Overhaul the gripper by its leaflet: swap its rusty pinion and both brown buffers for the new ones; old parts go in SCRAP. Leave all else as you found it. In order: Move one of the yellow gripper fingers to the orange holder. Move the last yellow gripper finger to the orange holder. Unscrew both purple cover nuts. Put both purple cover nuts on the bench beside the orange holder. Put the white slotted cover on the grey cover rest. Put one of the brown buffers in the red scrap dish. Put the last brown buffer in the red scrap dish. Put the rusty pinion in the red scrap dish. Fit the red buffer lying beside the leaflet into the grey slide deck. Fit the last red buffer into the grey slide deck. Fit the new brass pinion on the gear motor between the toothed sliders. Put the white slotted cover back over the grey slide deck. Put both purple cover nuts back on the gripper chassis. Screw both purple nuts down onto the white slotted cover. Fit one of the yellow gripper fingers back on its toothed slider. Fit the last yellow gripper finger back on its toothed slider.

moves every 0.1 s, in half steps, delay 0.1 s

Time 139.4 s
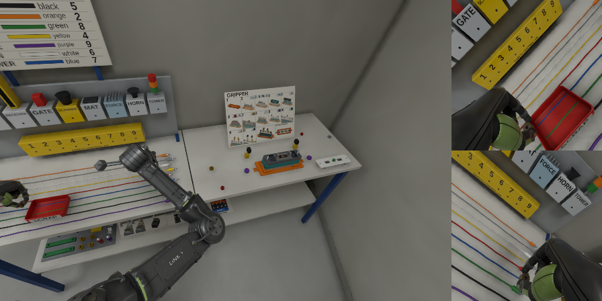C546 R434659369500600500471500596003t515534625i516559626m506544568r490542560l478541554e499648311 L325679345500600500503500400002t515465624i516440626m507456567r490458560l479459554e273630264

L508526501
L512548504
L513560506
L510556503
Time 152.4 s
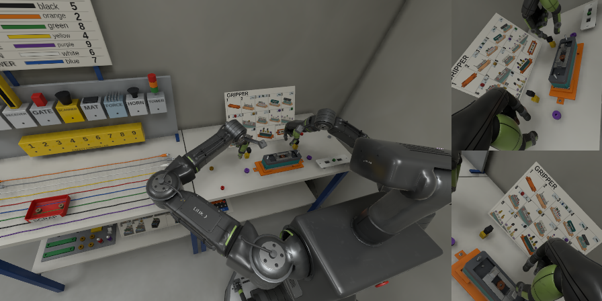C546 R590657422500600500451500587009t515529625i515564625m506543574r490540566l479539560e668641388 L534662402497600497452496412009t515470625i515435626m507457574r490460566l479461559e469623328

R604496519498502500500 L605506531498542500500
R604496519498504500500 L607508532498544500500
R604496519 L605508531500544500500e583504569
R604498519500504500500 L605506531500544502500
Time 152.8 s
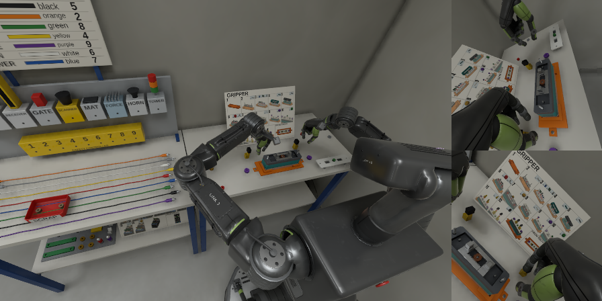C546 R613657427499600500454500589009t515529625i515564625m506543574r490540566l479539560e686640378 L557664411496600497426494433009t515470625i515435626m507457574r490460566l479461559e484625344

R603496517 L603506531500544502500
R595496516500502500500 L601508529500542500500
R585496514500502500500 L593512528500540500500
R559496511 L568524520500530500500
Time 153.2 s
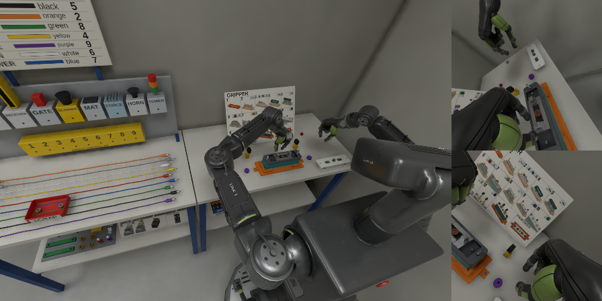C546 R635657431499600500455500590009t515529625i515564625m506543574r490540566l479539560e700636366 L580666418493600497409493460009t515470625i515435626m507457574r490460566l479461559e506626357

R534496505500502498500 L543532510500520500500e557506512
R510498499 L516530504e524498503
R500498498 L502520500e508498501
L498510498
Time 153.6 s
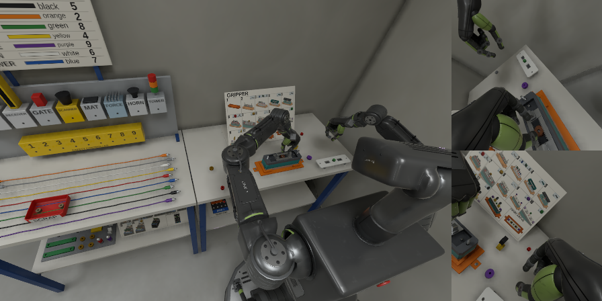C546 R641657433500600500456500590009t515529625i515564625m506543574r490540566l479539560e704634362 L588672421492600498404492472009t515470625i515435626m507457574r490460566l479461559e519628361

hold
hold
hold
hold
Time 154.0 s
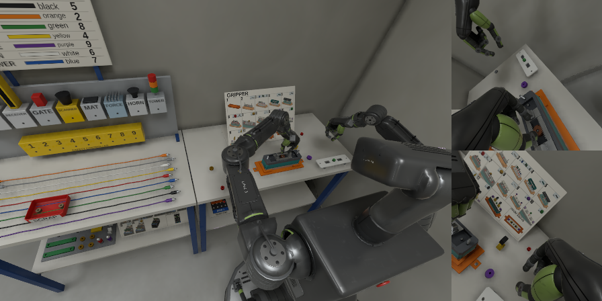C546 R642657433500600500456500590009t515529625i515564625m506543574r490540566l479539560e704634362 L588673421493600498404492472009t515470625i515435626m507457574r490460566l479461559e519628361

R494496497 L494498497
hold
hold
hold
L498504498
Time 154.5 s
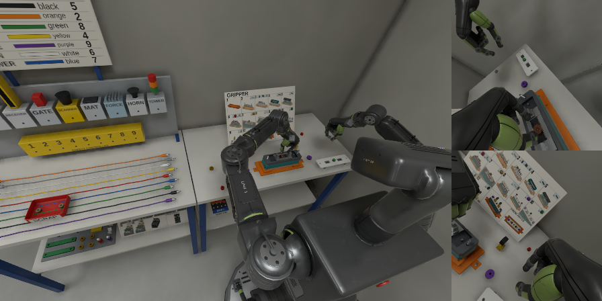C546 R641657433500600500456500590009t515529625i515564625m506543574r490540566l479539560e704634362 L587673421493600498404492472009t515470625i515435626m507457574r490460566l479461559e519628361

L498512498
L498524500
L496530499502502500500
L496530499
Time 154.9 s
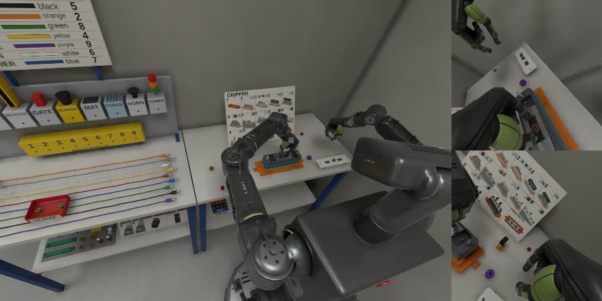C546 R641657433500600500456500590009t515529625i515564625m506543574r490540566l479539560e704634362 L587677421493600498404492472009t515470625i515436626m507457574r490460566l479461559e519630361

L498524500
L500514498
L498506498
hold
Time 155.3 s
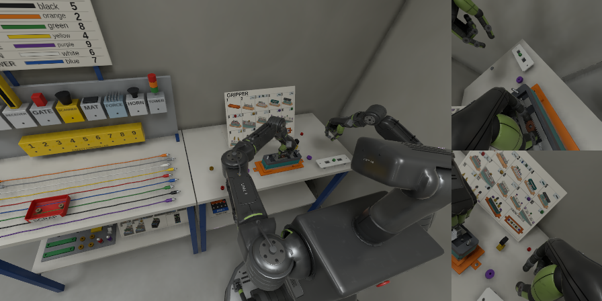C546 R641657433500600500456500590009t515529625i515564625m506543574r490540566l479539560e704634362 L587682422492600499404492473009t515470625i515436626m507457574r490460566l479461559e519633361

L498498498
Lt500494500i500506500
hold
Lt500499500i500504500
Lt501495498i501505498
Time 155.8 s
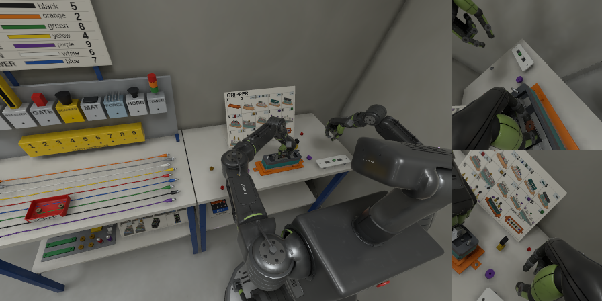C546 R641657433500600500456500590009t515529625i515564625m506543574r490540566l479539560e704634362 L587682422492600499404492473007t515469625i515437626m507457574r490460566l479461559e519633361

Lt501491497i502508497m500500497r500500497l500500498
Li501507497
Lt501490498i501508498m500500497r500500497l501500497
Lm500500497r500500497l501499497
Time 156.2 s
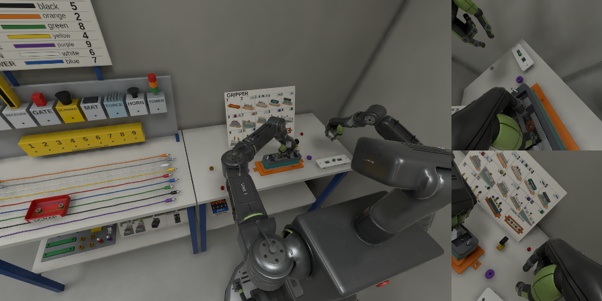C546 R641657433500600500456500590009t515529625i515564625m506543574r490540566l479539560e704634362 L587682422492600499404492473006t515469625i516438625m507457571r490460563l479461558e519633361

Lm500500497
Li501509498m500500497r500500497l500500498
Lm500500497r500499497l500500498
hold
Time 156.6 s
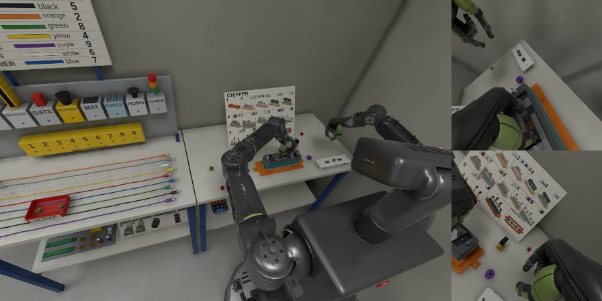C546 R641657433500600500456500590009t515529625i515564625m506543574r490540566l479539560e704634362 L587682422492600499404492473006t515468625i515438626m507457568r490460560l479460555e519633361

hold
L499496496m500499498r499499499l500499499
L499494496
L498490498
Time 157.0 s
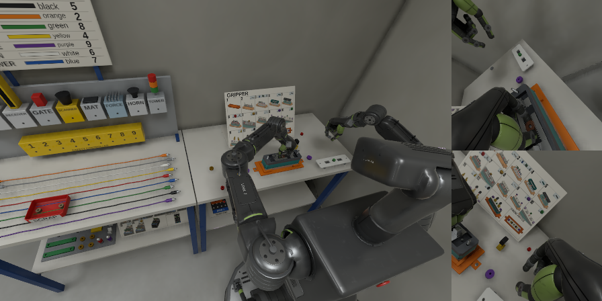C546 R641657433500600500456500590009t515529625i515564625m506543574r490540566l479539560e704634362 L587682422492600499404492473006t515468625i515438626m507456565r490459558l479460553e519633361

L498486498t500492498i501508498
L500478498t500494498i501506498m499500501r500500501
L500472498m499500502l500500501
L498464498r500500502
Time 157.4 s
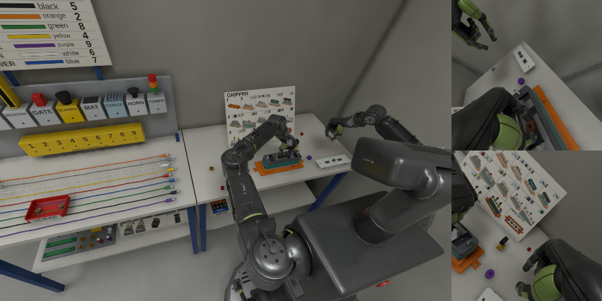C546 R641657433500600500456500590009t515529625i515564625m506543574r490540566l479539560e704634362 L587679422493600499404492473007t515469625i515438626m506456565r490458558l478459553e519632361

L499462496m500501502l500500502
L499470496e504480503
L498480498e502482500
Le504496501
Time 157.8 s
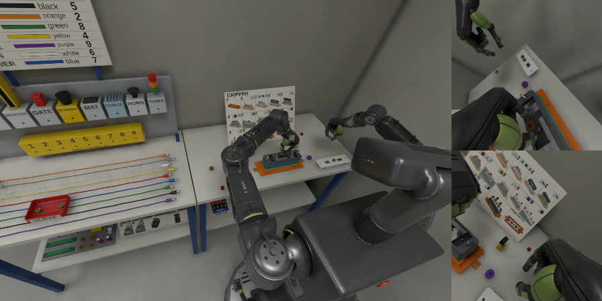C546 R641657433500600500456500590009t515529625i515564625m506543574r490540566l479539560e704634362 L587672422492600499404492473007t515469625i515438626m506457567r490458560l478459555e519628361

L498496498
hold
hold
L498488498
L495478495500498500500e498478502
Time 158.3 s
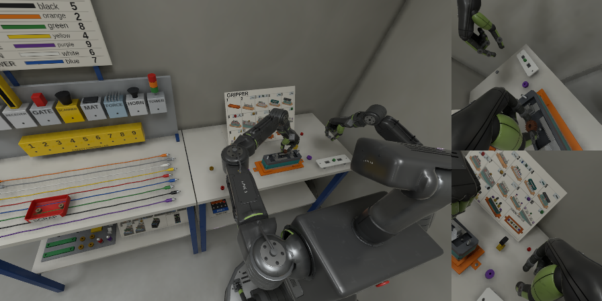C546 R641657433500600500456500590009t515529625i515564625m506543574r490540566l479539560e704635362 L587672422493600499404492473007t515469625i515438626m506457567r490458560l478459555e519627361

L479470491500490500500
L458468484502482498500
L429474475502470498500
L406484468502460498500
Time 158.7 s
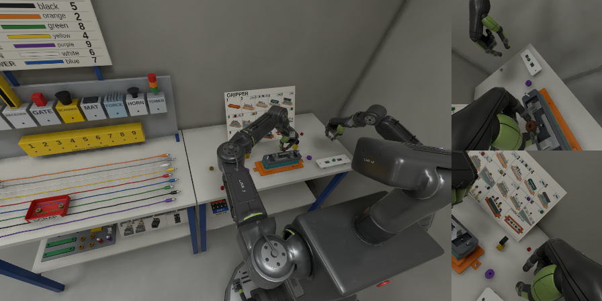C546 R641657433500600500456500590009t515529625i515564625m506543574r490540566l479539560e704635362 L583666420493600499406493466007t515469625i515438626m506457567r490458560l478459555e513623360

L394490464502456498500t501493498e396480450
L394492464500456498500t501492498i501507498e403474441
L394494464500454498500t501491498i501508498m500499499r500500499l501500499e412478437
L394494464500454500500i501509498e421488434
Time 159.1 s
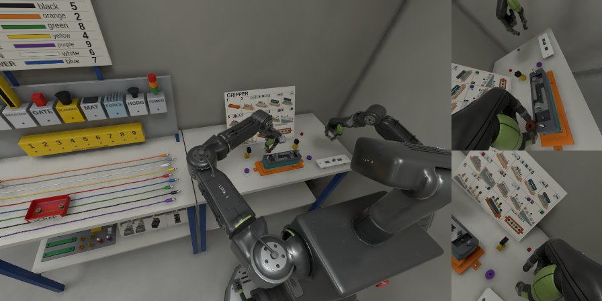C546 R641657433500600500456500590009t515529625i515564625m506543574r490540566l479539560e704635362 L561664413495600498422495438006t515469624i515438626m506457567r490458560l478459555e490619349

L394492464500454500500t501491498m500499498r500499498l501500498e429488431
L392494462500454500500
L392494462502454500500
L392492464502454500500
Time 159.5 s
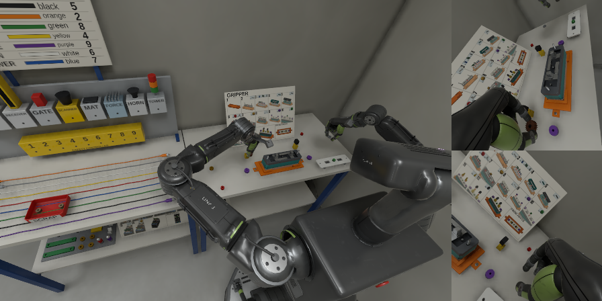C546 R641657433500600500456500590009t515529625i515564625m506543574r490540566l479539560e704635362 L539663405496600498448496415007t515468625i515438626m506455565r490458558l479459553e473616333

L392492464502454498500
L394494464500454498500
L394494464500454500500e468500429
L392492464500454500500e472496427
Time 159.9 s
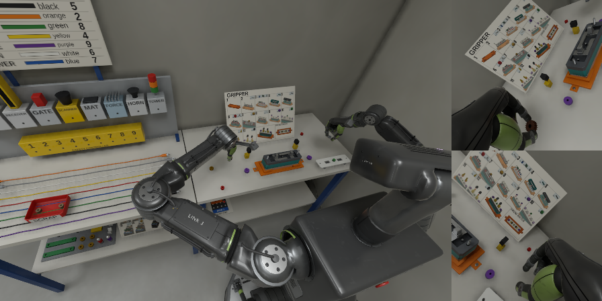C546 R641657433500600500456500590009t515529625i515564625m506543574r490540566l479539560e704635362 L516662397499600498480498402007t515468625i515438626m506455565r490457558l479459553e463617315

L394492462502456500500e478502430
L394494462502456500500e483506435
L394494462500454500500e487506439
L394494464500454500500e490506444
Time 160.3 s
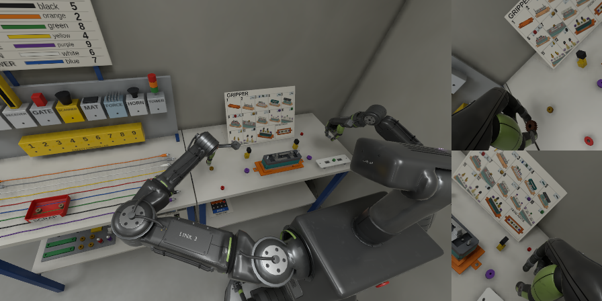C546 R641657433500600500456500590009t515529625i515564625m506543574r490540566l479539560e704635362 L492661389500600499515499401007t515468625i515438626m506455565r490457558l479459553e458617299

R500498498 L398494465502456500500
L408494468502460500500
L433494476500472500500
L462496486500484500500
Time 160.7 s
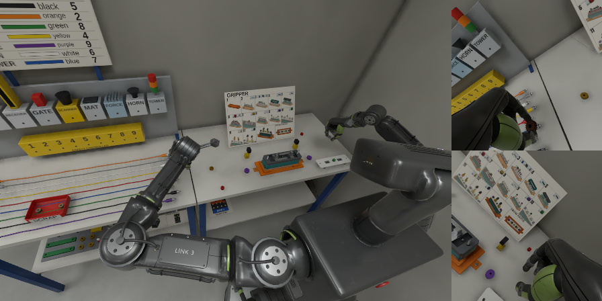C546 R641657433500600500456500590009t515529625i515564625m506543574r490540566l479539560e704635362 L471660382501600500546500411007t515468625i515438626m506455565r490457558l479459553e456619288

L485496494500492502500
hold
hold
hold
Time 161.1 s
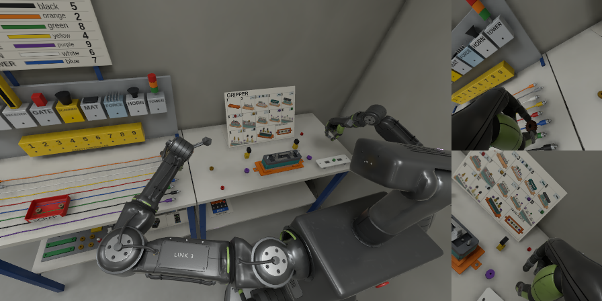C546 R641657433500600500456500590009t515529625i515564625m506543574r490540566l479539560e704635362 L465660380500600500553500415007t515468625i515438626m506455565r490457558l479459553e456620286

hold
L500498498
hold
L502500498
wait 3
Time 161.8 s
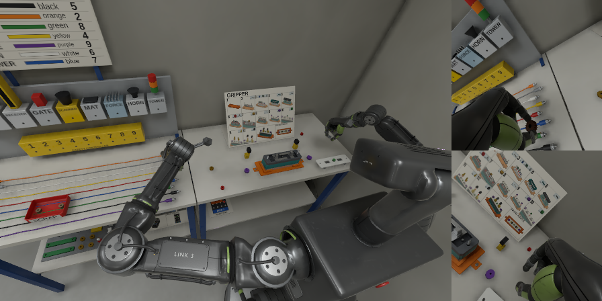C546 R641657433500600500456500590009t515529625i515564625m506543574r490540566l479539560e704635362 L466660380500600500553500415007t515468625i515438626m506455565r490457558l479459553e456620286

B500502500
B500506500
B500513500
B499521500
B499528499
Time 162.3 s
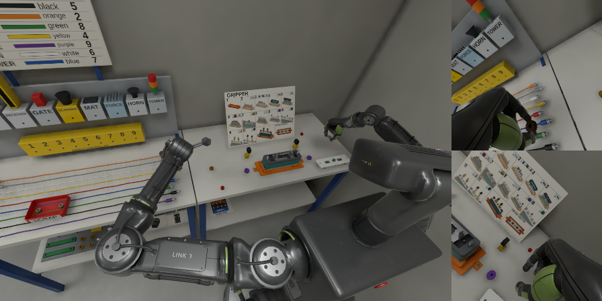C546 R639657432500600500456500590009t515529625i515564625m506543574r490540566l479539560e701635361 L464660380500600500553500415007t515468625i515438626m506455565r490457558l479459553e453620286

B499534499
B500540499
B499546499
B499551499
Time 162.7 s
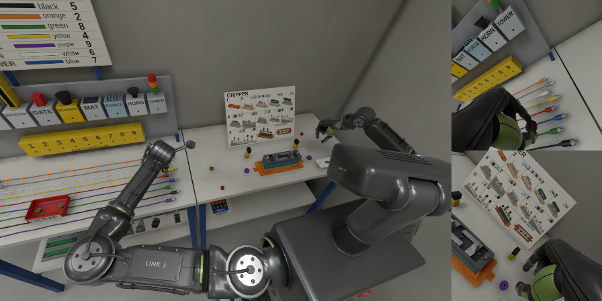C546 R625657427500600500457500590009t515529625i515564625m506543574r490540566l479539560e687635357 L450660375500600500553500415007t515468625i515438626m506455565r490457558l479459553e440620281

B499555499
B499559499
B499562499
B499564499
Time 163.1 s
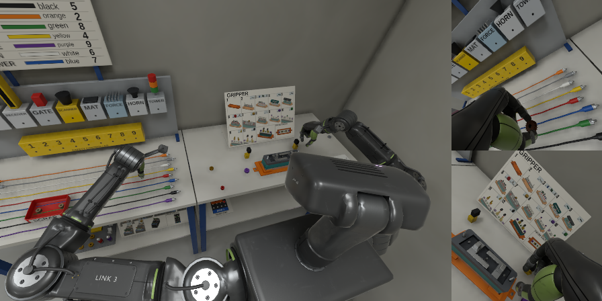C546 R603657420500600500457500590009t515529625i515564625m506543574r490540566l479539560e665635349 L427660368500600500552500415007t515468625i515438626m506455565r490457558l479459553e417620274

B499566499
B498567499
B498567499
B499567499
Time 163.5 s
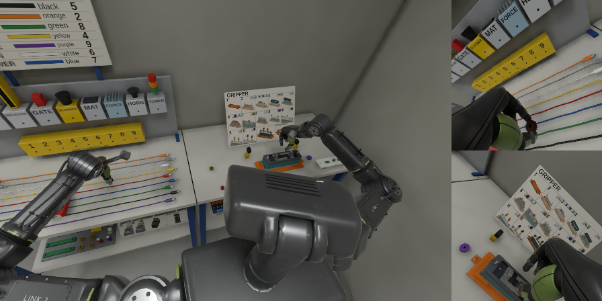C546 R576657411500600500457500590009t515529625i515564625m506543574r490540566l479539560e638635340 L400660360500600500552500415007t515468625i515438626m506455565r490457558l479459553e390620266

B499565499
B499563498
B499560498
B499556499
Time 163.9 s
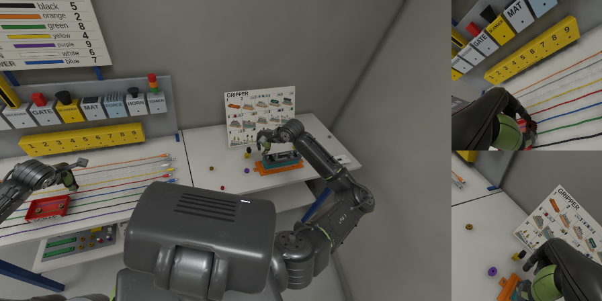C546 R549657402500600500458500591009t515529625i515564625m506543574r490540566l479539560e611635331 L373660352500600500552500414007t515468625i515438626m506455565r490457558l479459553e362620258

B499552499
B499548499
B499543499
B499536500
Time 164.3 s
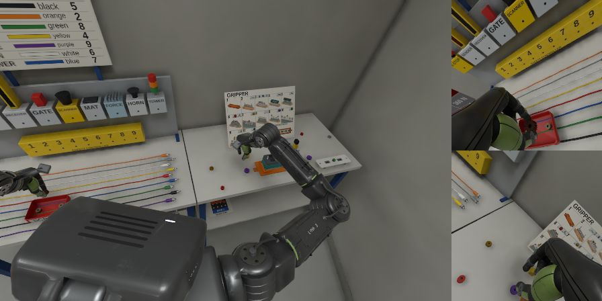C546 R527657395500600500458500591009t515529625i515564625m506543574r490540566l479539560e589635323 L351660345500600500551500414007t515468625i515438626m506455565r490457558l479459553e340620252

B499530500
B500523500
B500516499
B500509500
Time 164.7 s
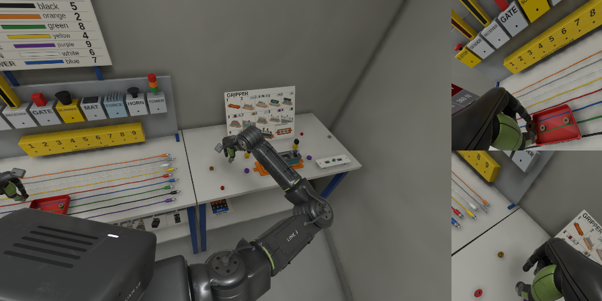C546 R514657391500600500458500591009t515529625i515564625m506543574r490540566l479539560e576635319 L338660341500600500551500414007t515468625i515438626m506455565r490457558l479459553e327620248

hold
hold
L502496498
hold
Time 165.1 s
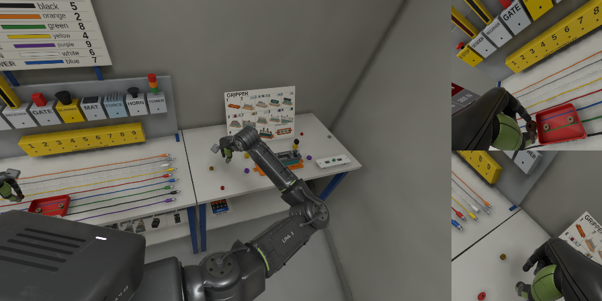C546 R512657390500600500458500591009t515529625i515564625m506543574r490540566l479539560e574635318 L336660341500600500551500414007t515468625i515438626m506455565r490457558l479459553e325620247

hold
L498502502500508500500
L497508506500518500500
L496516514500532500500
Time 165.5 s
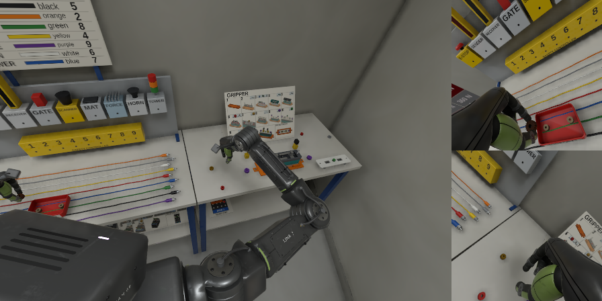C546 R512657390500600500458500591009t515529625i515564625m506543574r490540566l479539560e574635319 L336660341500600500549500413007t515468625i515438626m506455565r490457558l479459553e325620247

L493526521500546500500
L490534525500552500500
L493544523502548500500
L496554516502536500500
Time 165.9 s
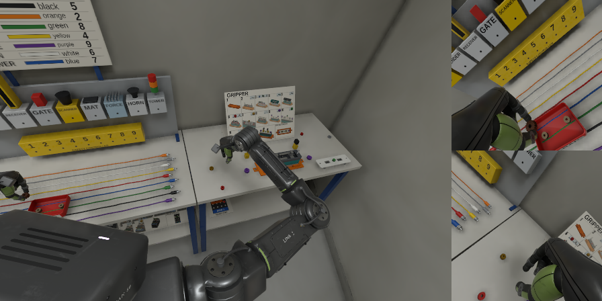C546 R512657390500600500458500591009t515529625i515564625m506543574r490540566l479539560e574635319 L335666345500600499521499402007t515468625i515438626m506455565r490457558l479459553e325622248

L497558508502522500500
L500546502
L500528498500502500500
L500512498
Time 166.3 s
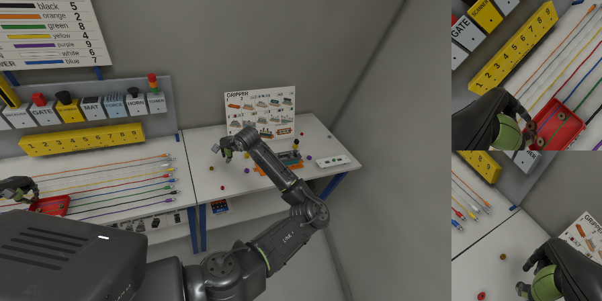C546 R512657390500600500458500591009t515529625i515564625m506543574r490540566l479539560e574635319 L334678348500600500502500400007t515468625i515438626m506455565r490457558l479459553e325625249

hold
hold
hold
L504510499
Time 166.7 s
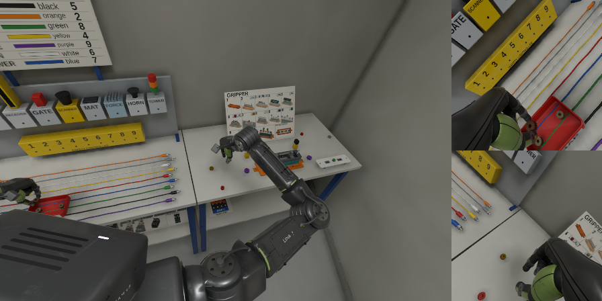C546 R512657390500600500458500591009t515529625i515564625m506543574r490540566l479539560e574635319 L334680348500600500502500400007t515468625i515438626m506455565r490457558l479459553e325625250

L510526499
L514548502e501506510
L514560502502500498500e502510514
L510556501e502514512
